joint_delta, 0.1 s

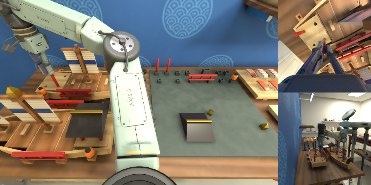R joints -3 109 -80 68 -75 105 -75, 686 375 162, 0 1 -100, -50 -87 -1, 9. Torso joints 620. Base. Head 0 46. Camera 237 0 491, 70 0 -72, 0 -100 0

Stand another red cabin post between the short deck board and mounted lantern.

R501498499502499498500491
